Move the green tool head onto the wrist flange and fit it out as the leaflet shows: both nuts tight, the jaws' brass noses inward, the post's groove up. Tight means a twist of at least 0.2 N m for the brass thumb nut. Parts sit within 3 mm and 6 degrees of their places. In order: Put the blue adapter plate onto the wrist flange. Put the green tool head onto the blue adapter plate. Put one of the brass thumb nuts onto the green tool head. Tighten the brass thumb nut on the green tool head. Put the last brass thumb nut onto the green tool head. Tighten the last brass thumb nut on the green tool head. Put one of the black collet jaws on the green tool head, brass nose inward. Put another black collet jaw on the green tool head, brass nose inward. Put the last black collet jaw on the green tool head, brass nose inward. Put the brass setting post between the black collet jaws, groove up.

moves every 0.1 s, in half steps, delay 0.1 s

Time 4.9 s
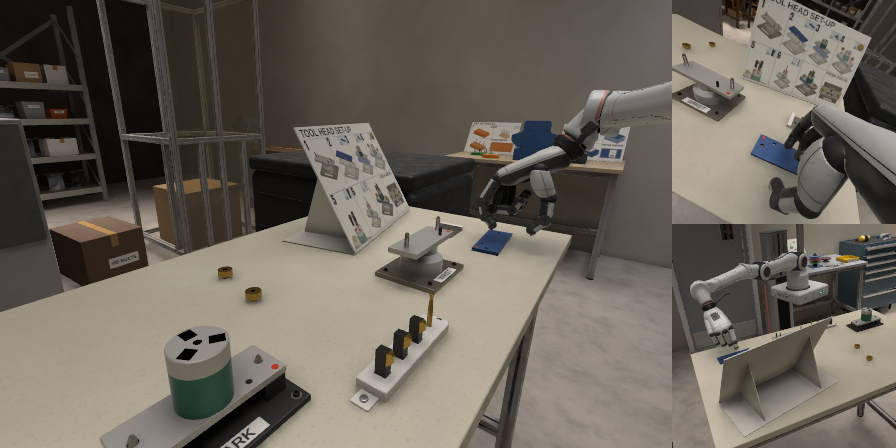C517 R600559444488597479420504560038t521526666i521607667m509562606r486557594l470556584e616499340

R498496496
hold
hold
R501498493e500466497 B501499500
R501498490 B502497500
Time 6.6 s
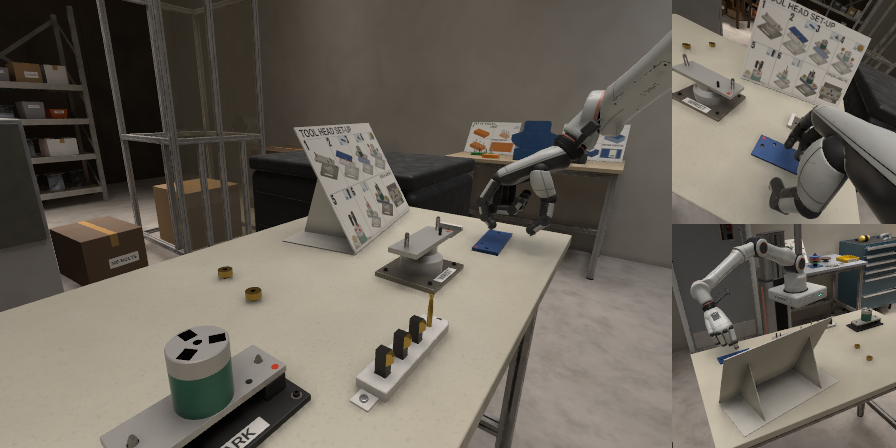C517 R599559443488597479420503560038t521526666i521607667m509562606r486557594l470556584e614465346

R502496474 B505490500
R503498479 B505491500
R502498483 B504493500
R501498487 B503495500
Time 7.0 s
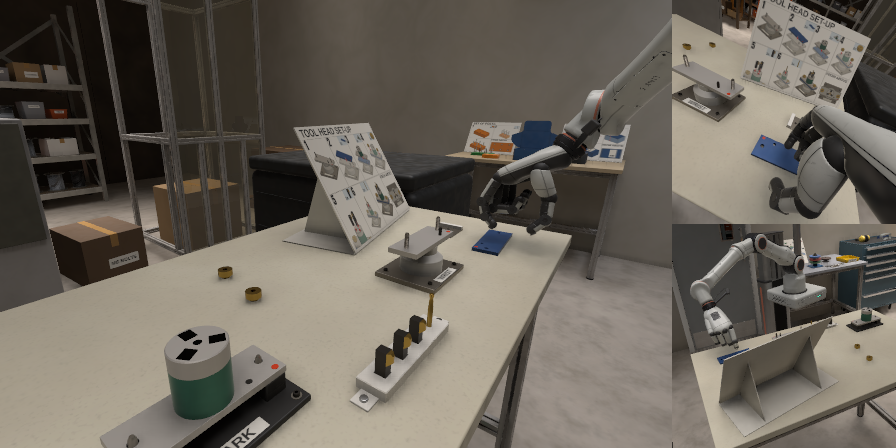C517 R600559443488597479420503560038t521526666i521607667m509562606r486557594l470556584e614459348

R499498489 B502497500
hold
hold
hold
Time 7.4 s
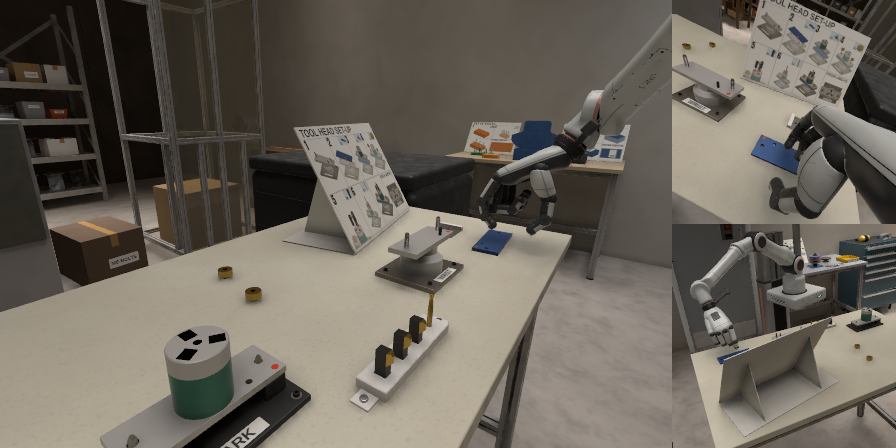C517 R599559443488597479420504560038t521526666i521607667m509562606r486557594l470556584e614458349

R494496513
R486492530500498500500
R481490545500496500500
R480492546500494500500
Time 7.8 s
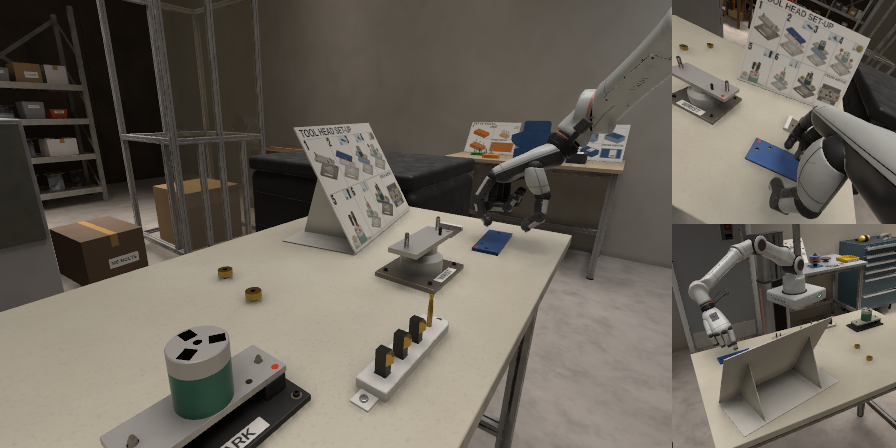C517 R598558448488597478419504559038t521526666i521607667m509562606r486557594l470556584e613461351

R484504529
R490518505500500500500
R496514496
hold
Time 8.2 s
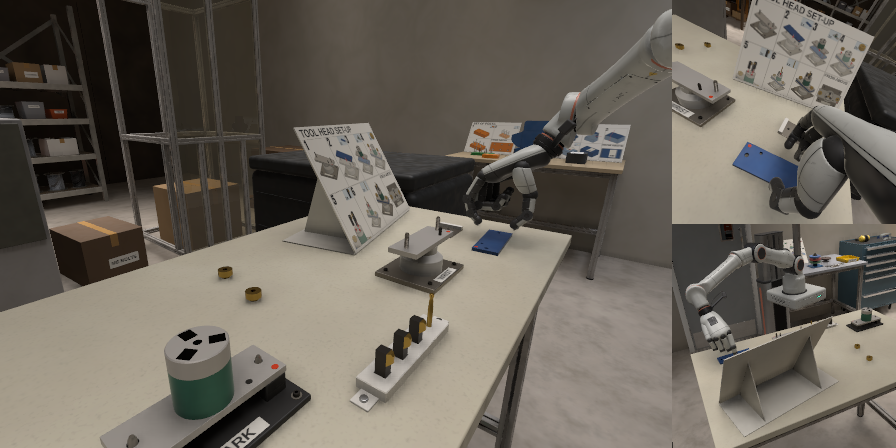C517 R595560453489597477418504557038t521526666i521607667m509562606r486557594l470556584e612471355

hold
R498516493
R497532489
R495538487
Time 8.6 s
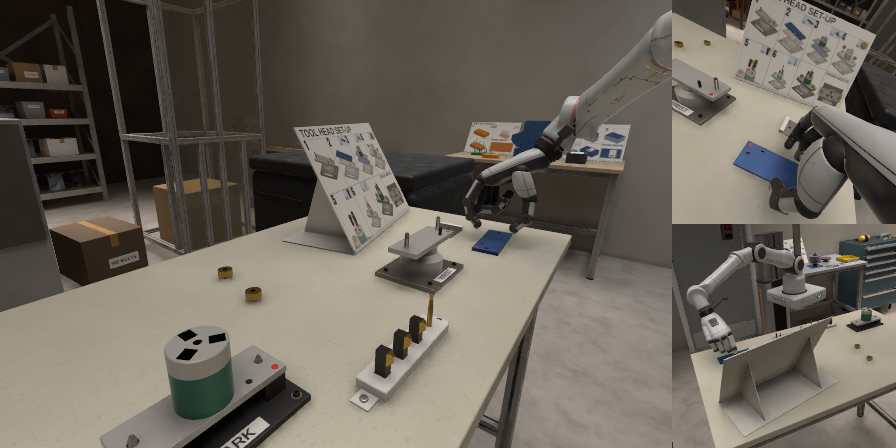C517 R595563453489597477418504557038t521526666i521607667m509562606r486557594l470556584e612470355

R495530490501498501500
R497518492
hold
hold
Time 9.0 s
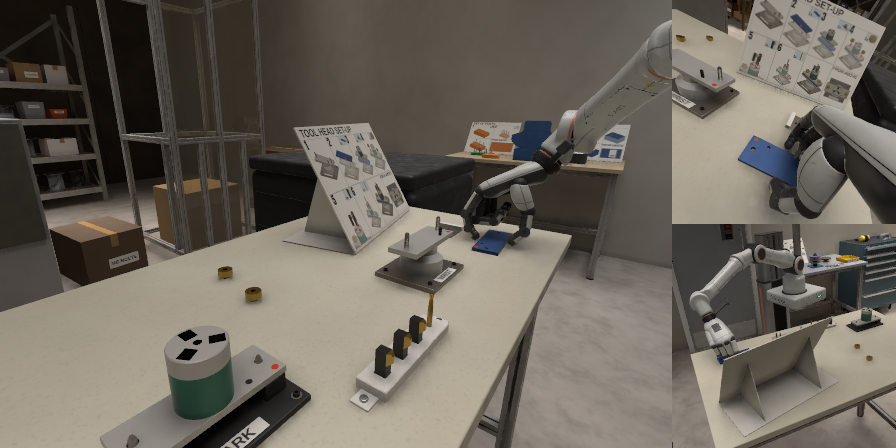C517 R594568451488597478418503557038t521526666i521607667m509562606r486557594l470556584e612471356

hold
R499504499t501503495i501497495
R498510496500502497500t502505491i502495491
R498510496t502505491i502495491
R498506496500500500500t501504494i501496495
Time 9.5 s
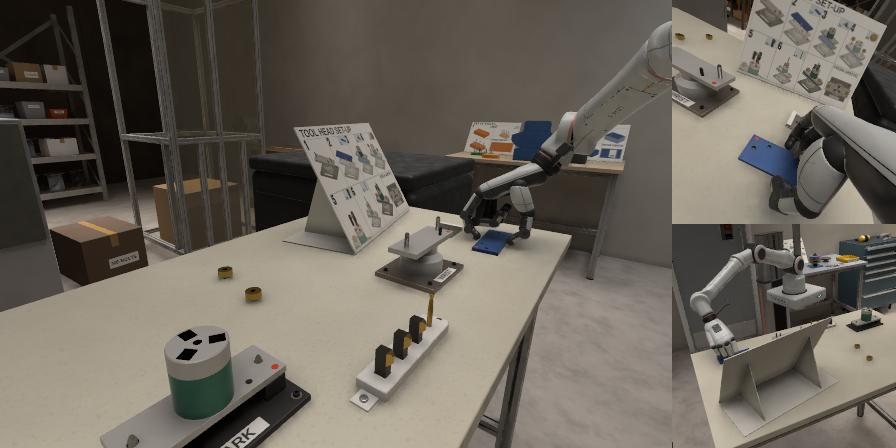C517 R594570451489597478418504557032t522529660i522603661m509562606r486557594l470556584e612471356

R500506497t500503498i499501502
R501504499t499499503i500501500
Rt499503503i501496498m500500498r500500498l500500499
R499500499t499503502m500500496r500500497l500500497
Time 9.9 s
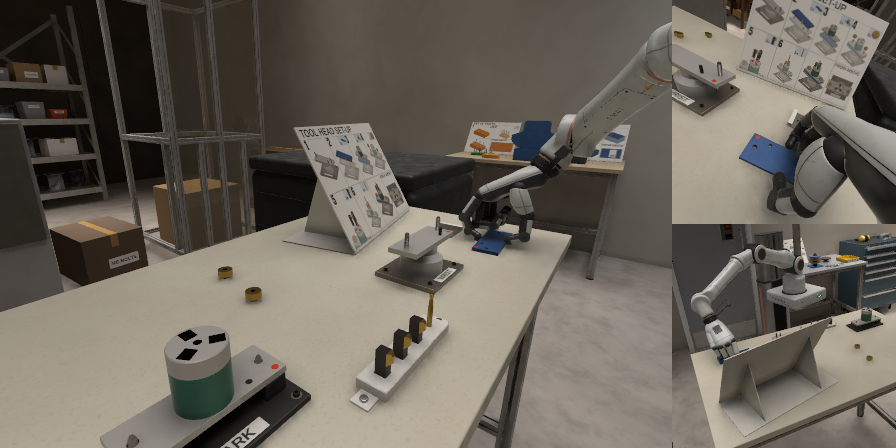C517 R594571451489597478418504557030t523531656i523603658m509562606r486557594l470556584e612472356

R499498499t500504499i501495498m500500496r500500496
R500496497m500500497r500501497l500500498
R500496497i500497499
R500496497m500500499l500500499
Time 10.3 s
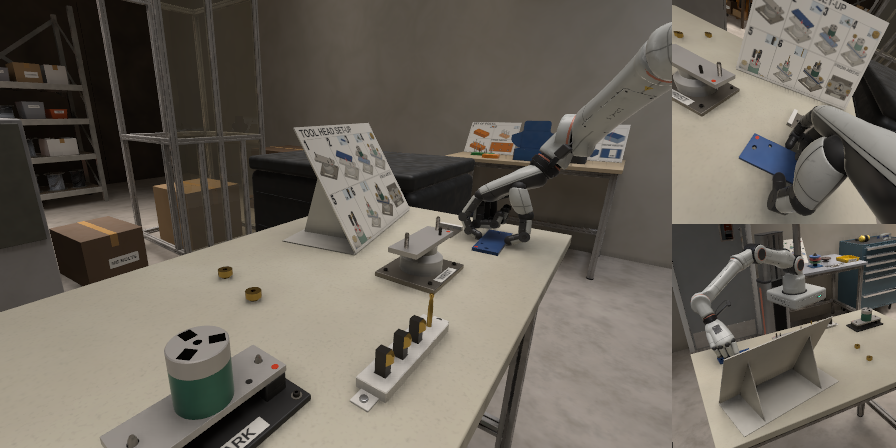C517 R594571451489597478418504557029t523531658i524601656m509562601r486557590l470556581e612472356

hold
Rt501505498i501495499m500500498r500500498l501501498
hold
Rt501507498i501494499m500500498r500500498
R499496499
R499490499t501508497i501493498m500500498r499501498l500500498
R500484497t501509496i501492497m500500498
